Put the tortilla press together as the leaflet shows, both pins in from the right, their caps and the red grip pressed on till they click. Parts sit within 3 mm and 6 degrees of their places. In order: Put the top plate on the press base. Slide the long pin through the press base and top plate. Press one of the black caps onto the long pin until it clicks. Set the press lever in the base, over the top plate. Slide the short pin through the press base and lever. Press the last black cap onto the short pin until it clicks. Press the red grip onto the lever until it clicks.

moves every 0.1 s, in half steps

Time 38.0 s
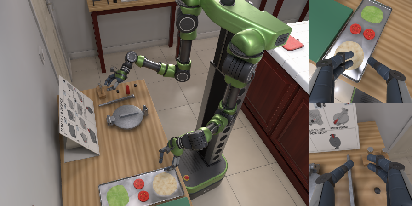C548 R431788543425563481475499597031t500476645i512523646m488523647e552774563 L518787404455582465438500578032t500525645i512476647m488476647e604773472

R476494539
hold
R498498503501502503500
hold
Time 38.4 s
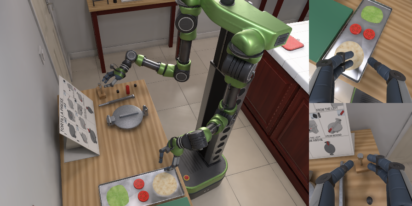C548 R427787548420556480476500597031t500476645i512523646m488523647e551774563 L518787404455582465438500578032t500525645i512476647m488476647e604773472

R503498499
R500500500
R490508496
R479520492
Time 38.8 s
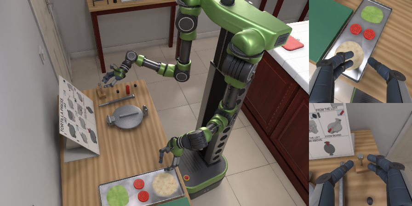C548 R427787548419556481477500597031t500476645i512523646m488523647e551774563 L518787404455582465438500578032t500525645i512476647m488476647e604773472

R471526489
R470528488t500504500i500496500m500496500
R472524492t500505500i500495500m500495500
R480520495t500505500m500495500
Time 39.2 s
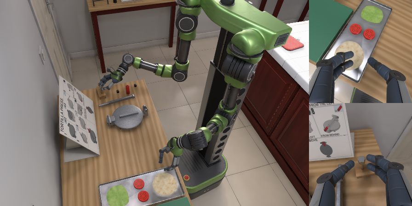C548 R422792546419556481477500597027t500477645i512522646m488522647e547774563 L518787404455582465438500578032t500525645i512476647m488476647e604773472

R488512497t500505500i500495500m500495500
Rt500505500i500495500m500495500
Rt500505500i500495500m500495500
Rt500505500i500495500m500495500
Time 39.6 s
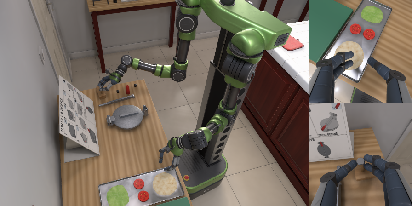C548 R419794546419556481477500597014t500484646i512516647m488515647e545774563 L518787404455582464438500578032t500525645i512476647m488476647e604773472

Rt500500499i500499500m500495500
Rt500499500m500495500
Rm500494500
Rt500503499i500497499m500498499
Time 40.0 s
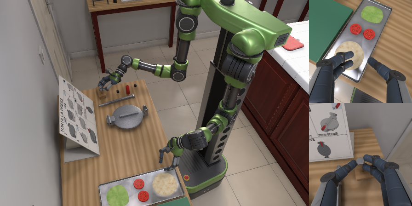C548 R419794546419556481477500597012t500483646i512515647m488510647e545774563 L518787404455582465438500578032t500525645i512476647m488476647e604773472

Rt500510496i500493497m500495497
Rt500515493i500489495m500491495
Rt500516493i500487495m500489495
R502494501 L500498504i500501500m500501500
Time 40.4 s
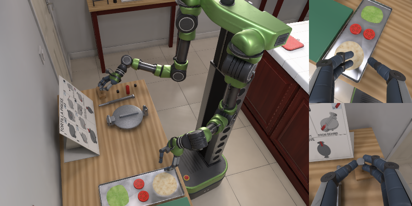C548 R420794546419556481477500597008t500486644i512514646m488509646e545774563 L518787404455582465438500578032t500525645i512476647m488476647e604773472

R502476501t500514494 L492500524499504502500t500496499i500504499m500504499
R502452501501500503500m500489495 L481500549499506502500t500499500i500501500m500501500
R504436498504498505500 L467502583500512500500
R507434493508494510500 L455502606500514500500
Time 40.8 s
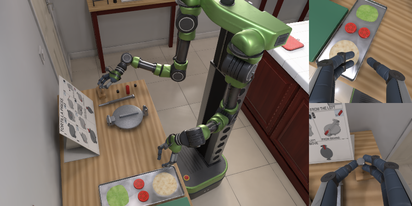C548 R419790546419556481477499597008t500486644i512514646m488509646e545774564 L516787409454582465440500580028t500523645i512478646m488478646e607773474

R513454482516484519500 L449502624500518500500
R519478474528478531500 L447502630500518500500
R525498464536470541500 L454502634502520501500
R527504460540466546500 L464504638502520501500
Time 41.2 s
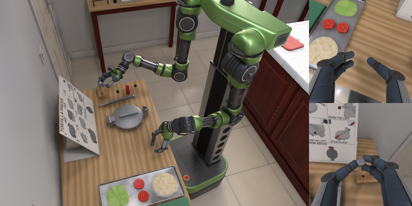C548 R422783542414545479467481593007t500487644i512514646m488509646e548774563 L506788432451582470449501586029t500524645i512478647m488478647e613772473

R528506459541464547500 L479504640502520501500
R528506459543464548500 L494504642502520501500
R528506459543462548500 L514504643502520501500
R528506459543462548500 L530504641502520501500
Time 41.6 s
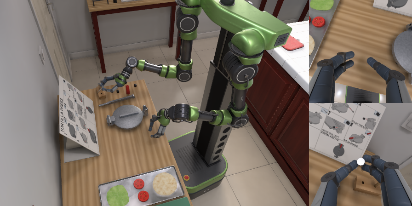C548 R426783535409529470459453578007t500487644i512514646m488509646e555774563 L503789453448582475458501591029t500524645i512478647m488478647e620771468

R527506460541460547500 L541504639502520501500
R527506460541460547500 L545504636502518501500
R527504460541460547500 L545504632502518501500
R527504460541460547500 L542504625502518501500
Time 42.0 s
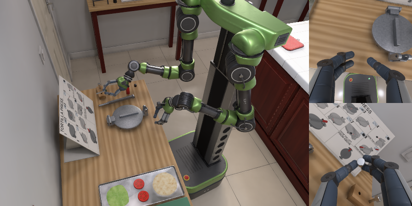C548 R430784528412513454461425554007t500487644i512514646m488509646e558773563 L510789477446582481468501595029t500524645i512478647m488478647e627769459

R524504461541460547500 L534502604502514501500
R523504463541460547500 L527502578500512500500
R523504463540460546500 L516502546
R523504463541460544500
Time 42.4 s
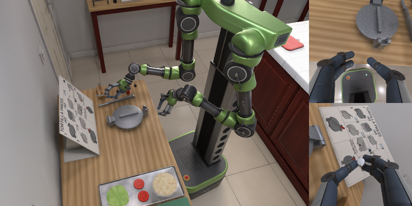C548 R435785520425503434478405521007t500487644i512514646m488509646e559773563 L515790495444582486476501597029t500524645i512478647m488478647e625769451

R522504464540460546500
R521502463541458547500
R521502463540458546500
R519500465540458546500
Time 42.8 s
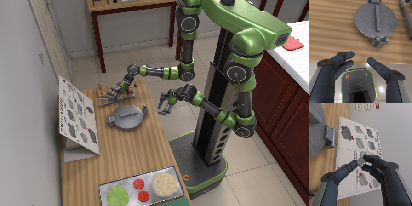C548 R438786513443502418503400495007t500487644i512514646m488509646e557773564 L515790495444582486476500597029t500524645i512478647m488478647e625769451

R521502466540458546500
R521502466540458546500
R519500465539456548500
R518500467539456548500
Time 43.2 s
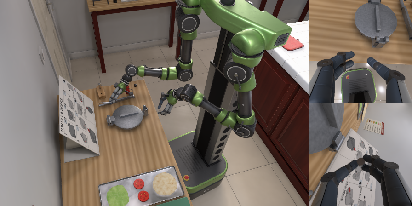C548 R442786507463510408533408477007t500487644i512513646m488509646e554774564 L515790495444582486476500597029t500524645i512478647m488478647e625769451

R518500467537456547500
R518500467537458547500t500513495i500487495m500491497
R518498467537458547500
R519498465537458547500
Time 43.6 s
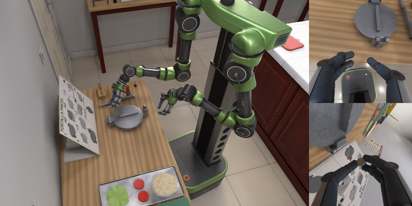C548 R445787501483524404563428471007t500487644i512513646m488509646e550774563 L515790495444582486476500597029t500524645i512478647m488478647e625769451

R519498465537456547500
R519498465537456547500
R518498467536456548500
R520498468536456548500
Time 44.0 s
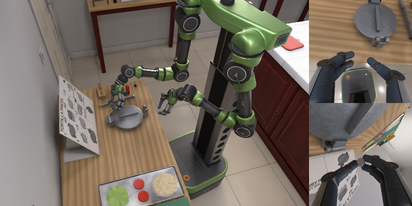C548 R449787495499542409586455478007t500487644i512513646m488509646e547774563 L515790495444582486476500597029t500524645i512478647m488478647e625769451

R520498468534456547500
R521498466534456547500
R521498466534456547500
R518498467534458547500
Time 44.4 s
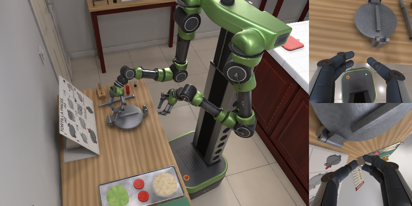C548 R452788490506558419598481493007t500487644i512513646m488509646e544774561 L515790495444582486476500597029t500524645i512478647m488478647e625769451

R519498469531460545500
R517498473527464540500
R515498479520472532500
R511498486516480524500
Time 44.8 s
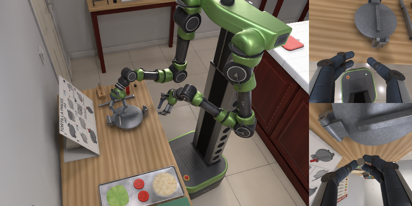C548 R455788485506575434598507517007t500487644i512513646m488509646e543774560 L515790495444582486476500597029t500524645i512478647m488478647e625769451

R507500493509488512500
hold
hold
hold
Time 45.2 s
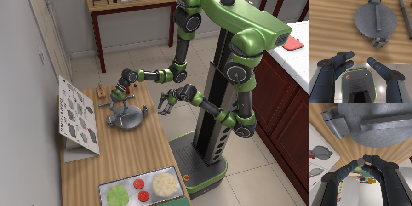C548 R455788484505578438597512523007t500487644i512513646m488509646e543773560 L515790495444582486476500597029t500524645i512478647m488478647e625769451

R502498501500500500500
hold
hold
hold
L504500500
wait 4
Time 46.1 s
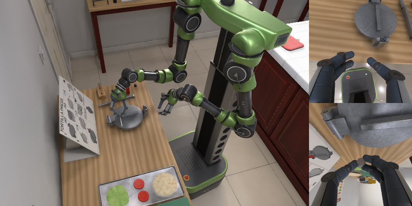C548 R455788484505578438597512523007t500487644i512513646m488509646e543773560 L516790495444582486476500597029t500524645i512478647m488478647e626768451

B500494498
B500483494
B499470490
B498459486
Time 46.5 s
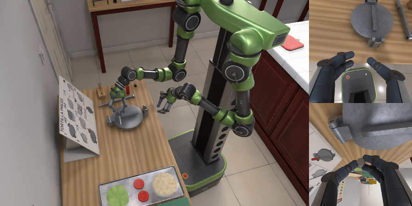C548 R453788490504578438597512522007t500487644i512513646m488509646e541773566 L513790501444582488478500598029t500524645i512478647m488478647e622768456

B497450483
B497442480
B497437478
B497434477
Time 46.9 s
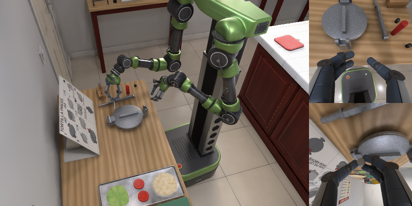C548 R442788520501578437598512516007t500487644i512513646m488509646e534773590 L503790528443582490483500599029t500524645i512478647m488478647e609768475

B497435477
B497437477
Rt500512495i500486494m500490495 B497441479
B498448482
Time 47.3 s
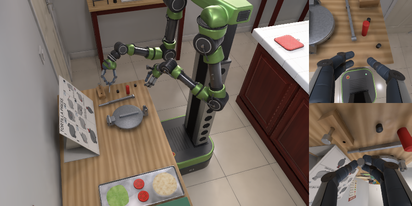C548 R432788551497578437599512510007t500487644i512513646m488509646e528773618 L494790555443582493489501599029t500524645i512478647m488478647e596768499

L503498497 B498457485
B499467488
B499479492
B500491497
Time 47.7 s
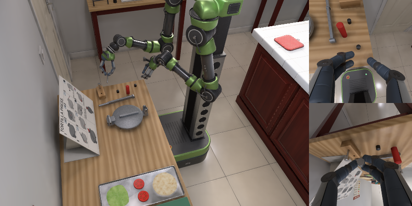C548 R426788575494578437599512506007t500486644i512513646m488508646e526773634 L488790576443582495493501600029t500524645i512478647m488478647e589768512

hold
hold
hold
hold
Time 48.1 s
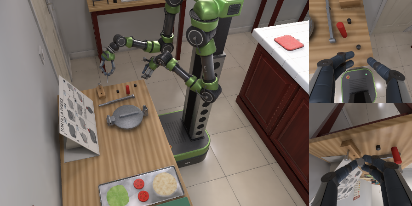C548 R427788573494578438599512506007t500486644i512513646m488508646e526773634 L488790575443582496493500600029t500524645i512478647m488478647e589768512

L500500504500500500500
hold
L502500501
hold
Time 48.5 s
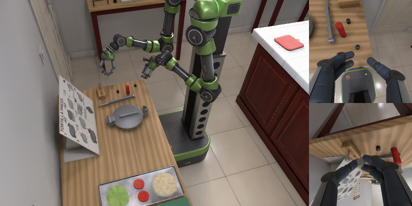C548 R426788574494578438599512506007t500486644i512513646m488508646e526773634 L488790575443582496493500600029t500524645i512478647m488478647e589768513

Rm500491496
hold
hold
hold
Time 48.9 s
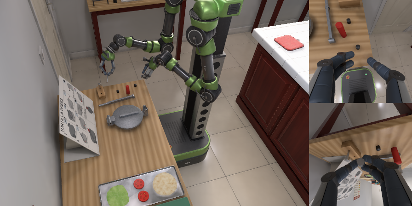C548 R427788574494578438599512506007t500486644i512513646m488508646e526773634 L488790575443582496493500600029t500524645i512478647m488478647e589768513

L490512498
L476526495
L461540491
L453548488
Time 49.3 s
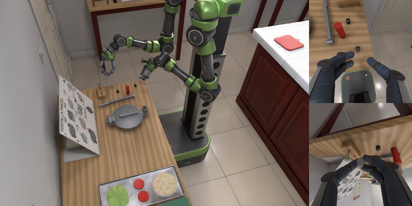C548 R427788574494578438599512506007t500486644i512513646m488508646e526773634 L485794575443582496493500600029t500524645i512478647m488478647e588769515

L457544489
L467536491
L483520495
hold
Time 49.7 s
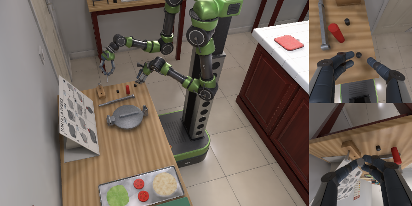C548 R426788574494578438599512506007t500486644i512513646m488508646e526773634 L478800573443582496493500600029t500524645i512478647m488478647e586770519

L500502500
hold
hold
L493514497
L483528493
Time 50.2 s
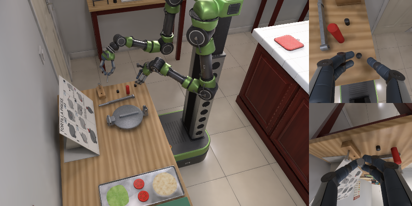C548 R427788574494578438599512506007t500486644i512513646m488508646e526773634 L477801573443582496493500600029t500524645i512478647m488478647e586770519

L477538493
L479538494t500496500i500504500m500504500
L484534498i500505500m500505500
L488530497t500495500i500505500m500505500
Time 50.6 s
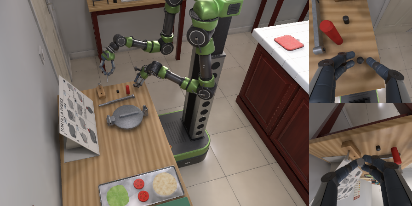C548 R427788574494578438599512506007t500487644i512513646m488508646e526773634 L474807572443582496493500600026t500522645i512479647m488479647e585771521

L494520500t500495500i500505500m500505500
Lt500495500i500505500m500505500
Lt500495500i500505500
Rm500492497 Lt500495500i500505500m500505500
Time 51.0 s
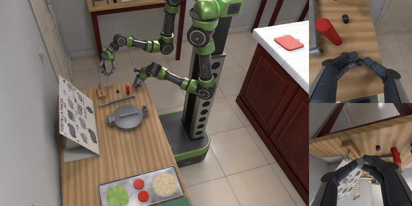C548 R427788574494578438599512506007t500487644i512513646m488508646e526773634 L473810571442582496493500600014t500516645i512486647m488484646e584771521

Lt500501500i500505500m500500501
Lt500501500i500505500
Li500505500
Li500506500
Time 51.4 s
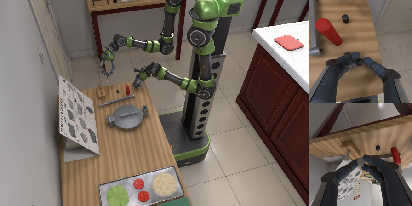C548 R427788574494578438599512506007t500487644i512513646m488508646e526773634 L473810571443582496493501600012t500516646i512492647m488484647e584771521

Lt500496498i500502498m500503499
Lt500490496i500505497m500508498
Lt500485494i500508495m500512496
R501500498 L502500501t500487494i500508496m500514495
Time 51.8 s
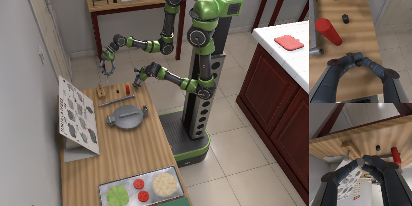C548 R427788574494578438599512506007t500487644i512513646m488508646e526773634 L473810571443582496493501600004t500511644i512498644m488484646e584771521

R502502479500498500500 L501480498503500499500t500489495m500513495
R501506455500496500500 L501456487506496496500t500490496m500515495
R501510423500492500500 L503438460515486489500t500493498i500501500m500514495
R502516399500490500500 L505436429525476482500t500498500i500497502m500511497
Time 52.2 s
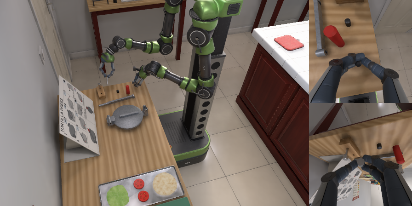C548 R426790568496578438599512508007t500487644i512513646m488508646e524773633 L472804569445583497491497600002t500510643i512501643m488483647e584771522

R502518382500488500500 L508446400535466473500t500499500i500496502m500509497
R503520376499486502500 L508454385541462469500t500497499i500497501m500510497
R502520373499486502500 L507462376544458466500t500495498i500500499
R502520372499488502500 L506464373542456465500t500493497i500502499m500511496
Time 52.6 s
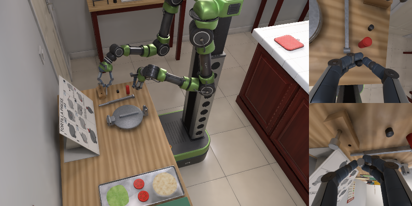C548 R427793547501578438598512516007t500487644i512513646m488508646e516772627 L474796551460591507469479593005t500512645i512498644m488484647e585771530

R501522375500488500500 L505466370543456463500t500491496i500503498m500512495
R503526380500488500500 L502468372543456463500t500490496i500504499m500514495
R506536401 L493474372543456463500t500489495i500504498m500515494
R507544423499494502500 L486480374543456463500
